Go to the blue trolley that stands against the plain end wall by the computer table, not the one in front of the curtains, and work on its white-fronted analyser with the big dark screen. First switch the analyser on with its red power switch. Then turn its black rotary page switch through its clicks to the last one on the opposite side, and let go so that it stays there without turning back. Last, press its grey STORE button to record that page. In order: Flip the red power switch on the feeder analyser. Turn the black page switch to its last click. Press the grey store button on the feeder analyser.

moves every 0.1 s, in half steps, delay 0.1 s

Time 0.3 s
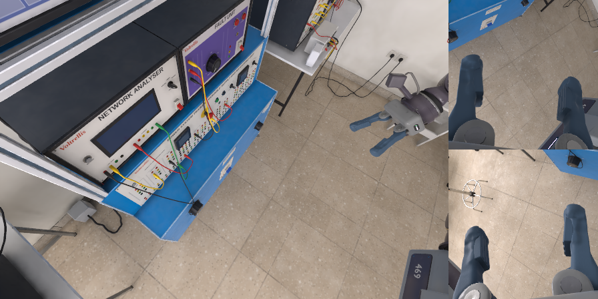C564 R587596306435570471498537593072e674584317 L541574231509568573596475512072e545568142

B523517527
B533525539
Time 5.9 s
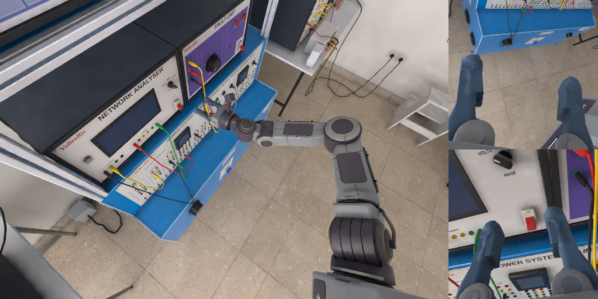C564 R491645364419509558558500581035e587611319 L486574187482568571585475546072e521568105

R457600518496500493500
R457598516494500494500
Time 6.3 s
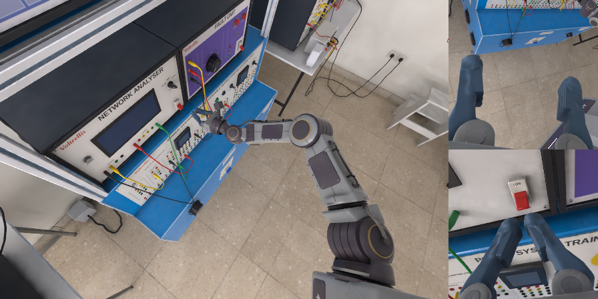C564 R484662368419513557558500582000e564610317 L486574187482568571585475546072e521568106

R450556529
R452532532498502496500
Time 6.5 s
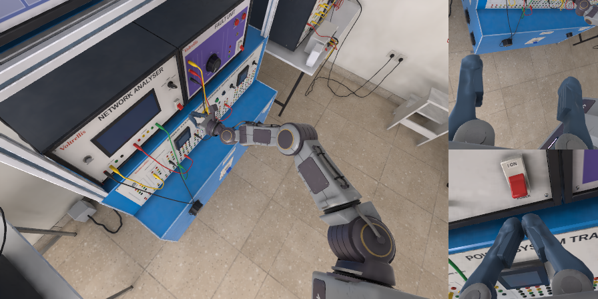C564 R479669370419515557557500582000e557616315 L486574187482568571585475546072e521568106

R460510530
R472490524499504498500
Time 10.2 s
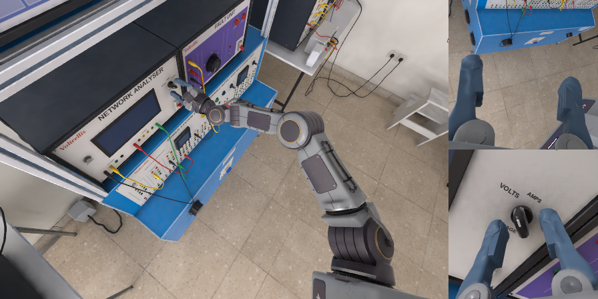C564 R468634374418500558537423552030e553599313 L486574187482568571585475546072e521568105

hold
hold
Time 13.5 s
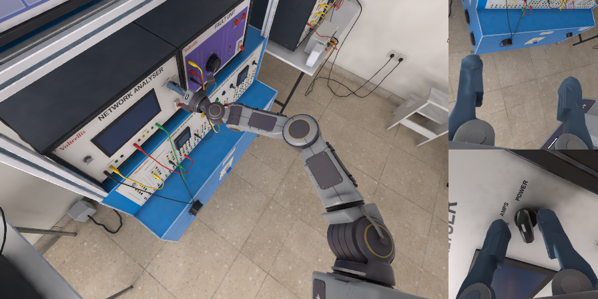C564 R467634375419500558537578551029e561610317 L486574187482568571585475546072e521568105

hold
hold
R525500482
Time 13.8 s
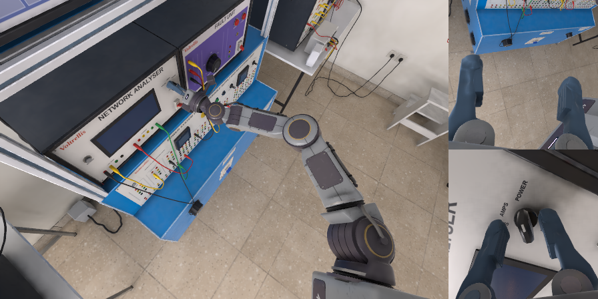C564 R467634375419500558537578551029e561610317 L486574187482568571585475546072e521568105

R546500462502500499471
R550502437505498497500
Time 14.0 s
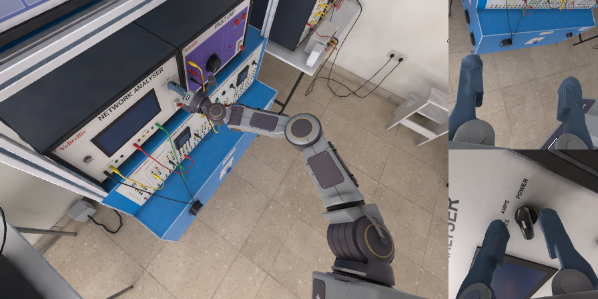C564 R469634373419500558537578551029e562609317 L486574187482568571585475546072e521568105

R533502417511492492500
R496502407519488488500
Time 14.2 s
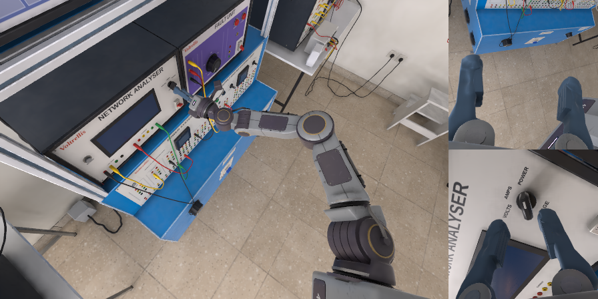C564 R474634368418500558538576553025e570608319 L486574187482568571585475545072e521568105

R464502406525484482500
R443502406528482481500
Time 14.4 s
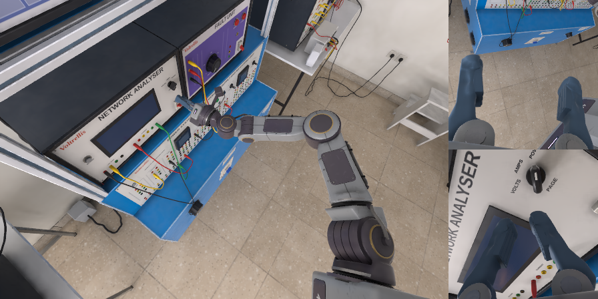C564 R473634359416500555539571558009e574608319 L486574187482568571585475546072e521568105

R436502405528482481500
R436502405528482481500
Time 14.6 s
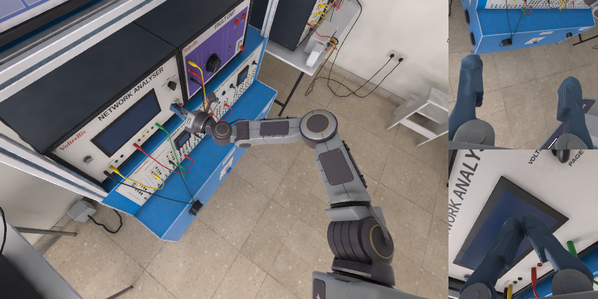C564 R468635351414501550539564566000e571607319 L486574187482568571585475546072e521568105

R433502404528482481500
R432504402530482480500
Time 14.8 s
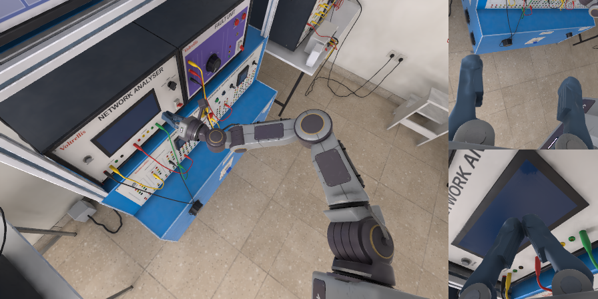C564 R463635343411502546539555574000e567606318 L486574187482568571585475546072e521568106

R432504402530482480500
R431504401530482480500
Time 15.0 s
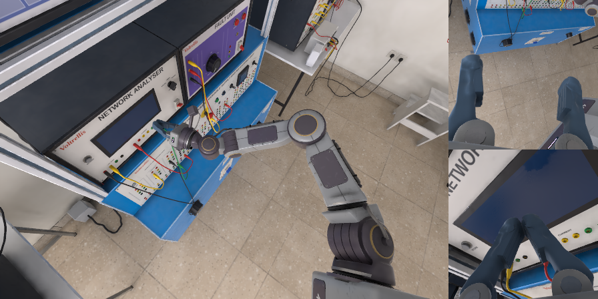C564 R457635334409503541538546580000e562605317 L486574187482568571585475546072e521568106

R430502399531482477500
R430502397531482477500
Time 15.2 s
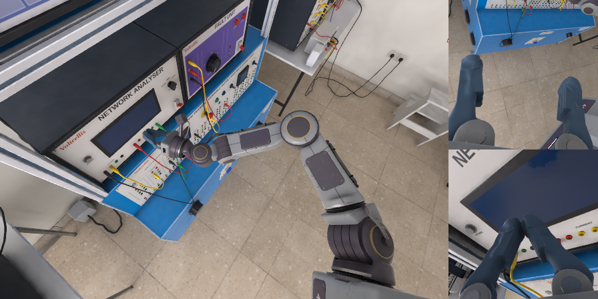C564 R450636326407506537536536586000e556603315 L486574187482568571585475546072e521568106

R428504398531482477500
R426504399531480477500
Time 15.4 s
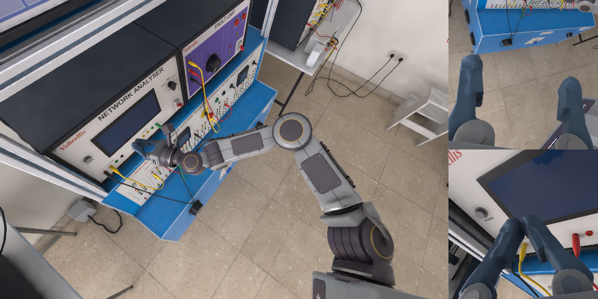C564 R444636317406509533534525591000e551601312 L486574187482568571585475546072e521568106

R424506404529482478500
R417508424526484481500
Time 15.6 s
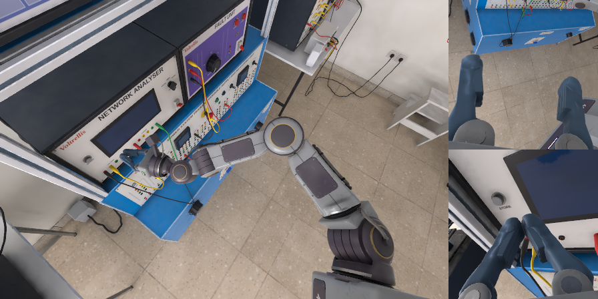C564 R438636308405512528530514595000e544600308 L486574187482568571585475546072e521568106

R413510451519488485500
R419510484511492492500
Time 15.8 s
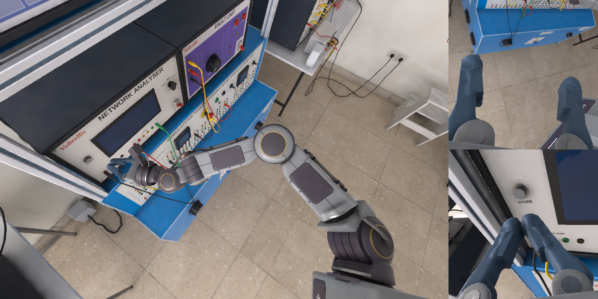C564 R430637301404515525526504597000e538599303 L486574187482568571585475546072e521568106

R432510509
R449506520501500497500
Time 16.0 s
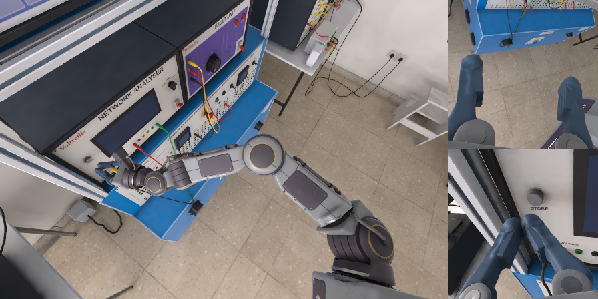C564 R423638300404517523523500597000e532601298 L486574187482568571585475546072e521568106

R462504522
R473502521
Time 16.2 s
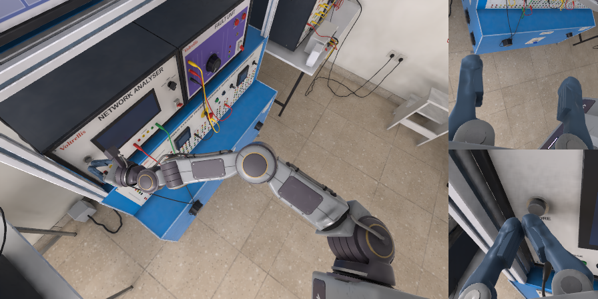C564 R418638302404517523523500597000e528604294 L486574187482568571585475546072e521568106

R478500518
hold
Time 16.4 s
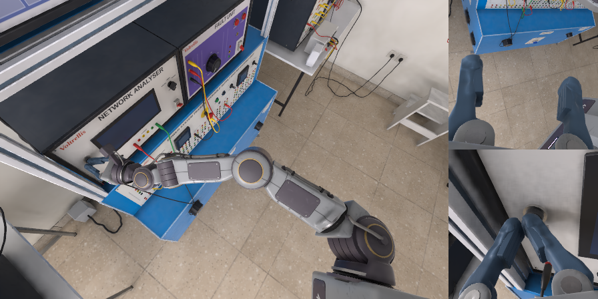C564 R416639303404518523523500597000e526606291 L486574187482568571585475546072e521568105

hold
R497500506
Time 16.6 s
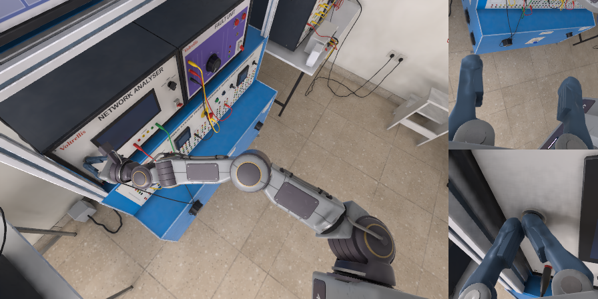C564 R415639304404518523523500597000e525607290 L486574187482568571585475546072e521568105

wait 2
R520496491
R546494476500500500540
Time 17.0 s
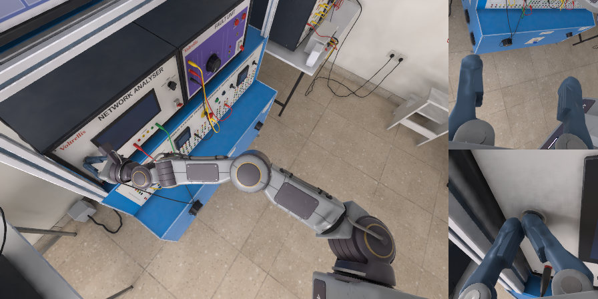C564 R415639304404518523524500597000e525607290 L486574187482568571585475546072e521568105

R575486458499500494540
R590480448496500488540e560432554
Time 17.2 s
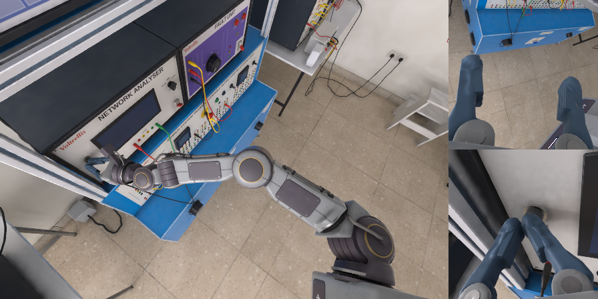C564 R418638302404517523524500597000e527604293 L486574187482568571585475546072e521568105

R597470444495500482540
R601468447494498480540
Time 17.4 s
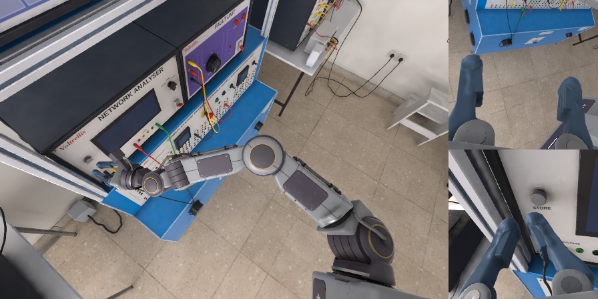C564 R426637298405520523524500597011e532599298 L486574187482568571585475545072e521568105

R594470450496498480540
R580474458495500482540
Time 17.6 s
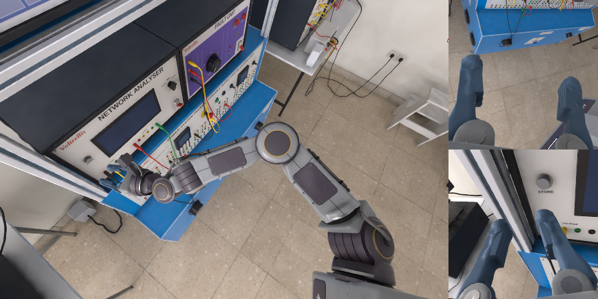C564 R435634293406526523524500597028e538593302 L486574187482568571585475545072e521568105

R549482474496500488535
R523490488
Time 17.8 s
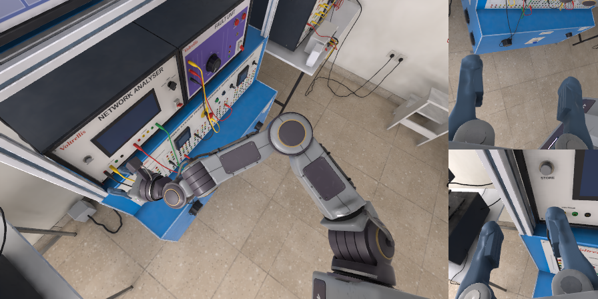C564 R442632289408531522523500597046e543590305 L486574187482568571585475545072e521568105

hold
hold
